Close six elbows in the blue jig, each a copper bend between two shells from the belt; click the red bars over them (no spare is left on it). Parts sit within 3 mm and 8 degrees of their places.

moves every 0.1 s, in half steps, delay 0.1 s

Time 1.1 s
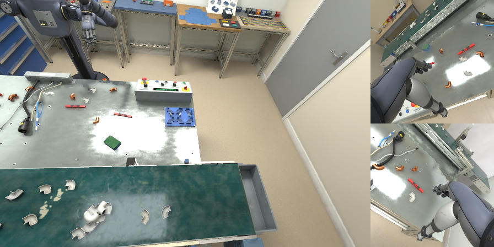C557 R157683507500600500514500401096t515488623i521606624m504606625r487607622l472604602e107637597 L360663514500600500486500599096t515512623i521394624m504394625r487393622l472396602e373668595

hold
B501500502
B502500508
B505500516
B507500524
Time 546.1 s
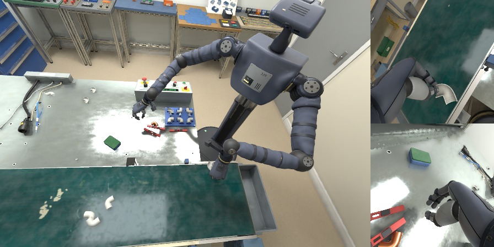C557 R451733406504600499407504464012t515534624i523560626m506560625r490540566l479539559e517663481 L564706307510597520539477589000t515463625i517450625m507456571r490460563l478461557e649651305

R504468468480476461500
R507460465471464460500
R512460465461452466500e492504464
R516464474455444479500
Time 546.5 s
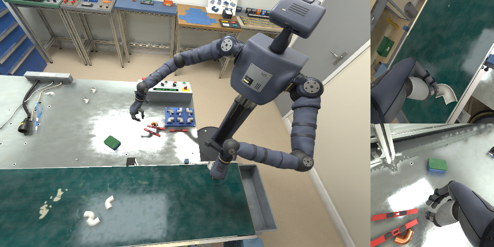C557 R454726399533593487421520442012t515534624i523560626m506560625r490540566l479539559e513659476 L564706307510597520539477589000t515463625i517450625m507456571r490460563l478461557e649651305

R521472483453442495500
R525478497456440509500
R528484506461438522500
R532488515467438531500
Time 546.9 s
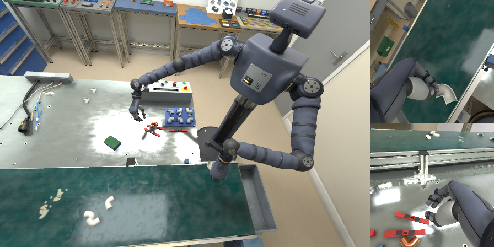C557 R459720396543587475455496411012t515534624i523560626m506560625r490540566l479539559e513663469 L564706307510597520539477589000t515463625i517450625m507456571r490460563l478461557e649651305

R537494522474440536500
R538498526477440539500
R541502531480440541500
R541504533485440543500
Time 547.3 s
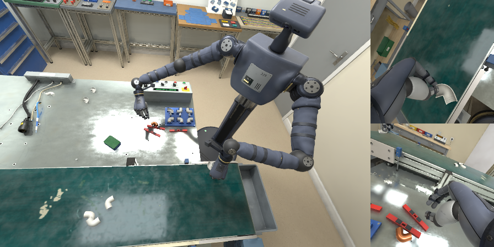C557 R466719401530592474505471404012t515534624i523560626m506560625r490540566l479539559e515665470 L564706307510597520539477589000t515463625i517450625m507456571r490460563l478461557e649651305

R542506535491438542500
R543510537492436540500
R545514538494436539500
R545516538498434538500e503488533
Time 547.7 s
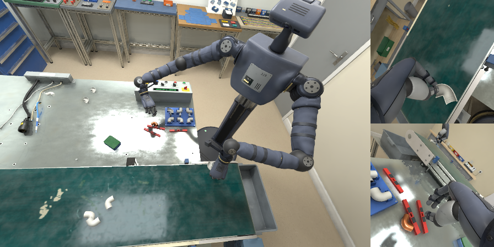C557 R475721409511596476557474422012t515534624i523560626m506560625r490540566l479539559e517665477 L564706307510597520539477589000t515463625i517450625m507456571r490460563l478461557e649651305

R546518540501432534500e499484529
R544518540501432530500
R542520541504430526500
R543524543507430523500
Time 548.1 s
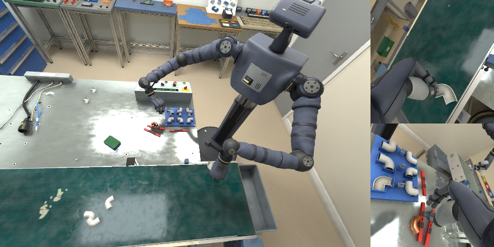C557 R485725418497597478592494462012t515534624i523560626m506560625r490540566l479539559e518662484 L564706307510597520539477589000t515463625i517450625m507456571r490460563l478461557e649651305

R541524544508428520500
R543524543511428517500
R541524544513428512500
R541526544517428506500
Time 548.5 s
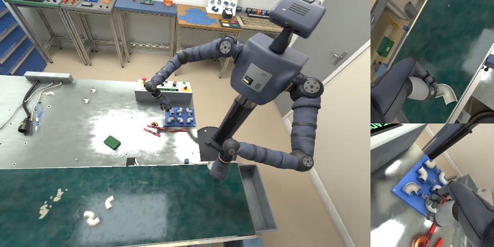C557 R494731428494598482598509517012t515534624i523560626m506560625r490540566l479539559e518660488 L564706307510597520539477589000t515463625i517450625m507456571r490460563l478461557e649651305

R541526544519430503500
R537524539520436501500
R531520535521446498500e491498489
R522514523516462498500e487492488
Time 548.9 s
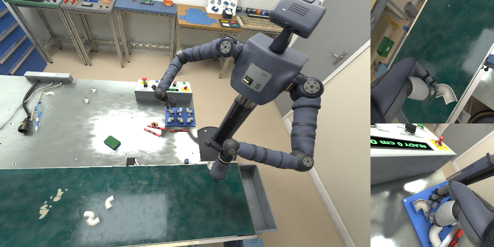C557 R503736438498600494577505564012t515534624i523560626m506560625r490540566l479539559e518660488 L564706307510597520539477589000t515463625i517450625m507456571r490460563l478461557e649651305

R512508514510478498500e492494490
hold
R503500501502498499500
hold
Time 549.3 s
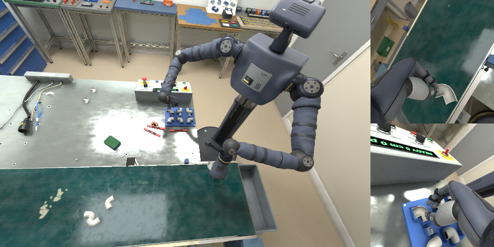C557 R505738441500600500566500575012t515534624i523560626m506560625r490540566l479539559e516659486 L564706307510597520539477589000t515463625i517450625m507456571r490460563l478461557e649651305

R500500500
R500500500500502500500t500496500i500504500m500504500
R497500499500506504500t500489500i500511500m500511500
R494500496502514510500
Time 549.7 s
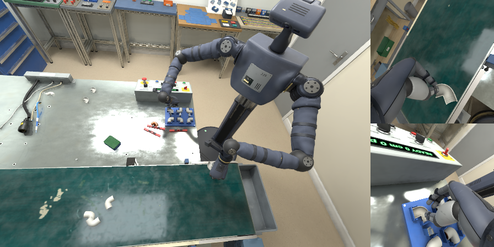C557 R505738441499600500567500574016t515531624i523563626m506563625r490540566l479539559e516659485 L564706307510597520539477589000t515463625i517450625m507456571r490460563l478461557e649651305

R488498492505526522500
R483496490506536532500
R478496487508546540500m500501500
R474498484507552545500
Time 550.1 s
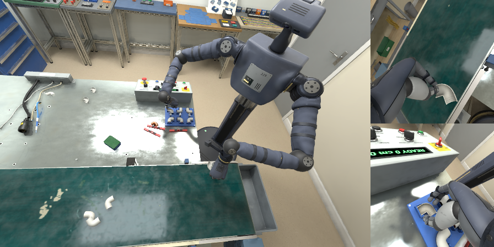C557 R501737439481598507581512558033t515523624i523571626m506571625r490540566l479539559e516659486 L564706307510597520539477589000t515463625i517450625m507456571r490460563l478461557e649651305

R472498483505556543500
R472498483501558540500
R472498483500560539500
R472496483500560539500
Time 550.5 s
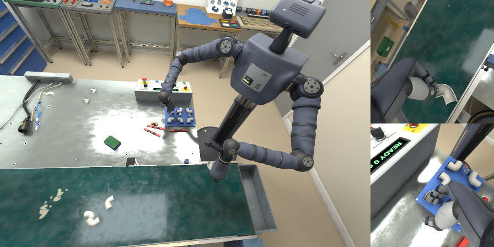C557 R494737436457587524590539520034t515523624i523571626m506571626r490540566l479539559e517661485 L564706307510597520539477589000t515463625i517450625m507456571r490460563l478461557e649651305

R470496484498562538500
R469496482495562536500
R469496482495562535500
R467494483493564535500
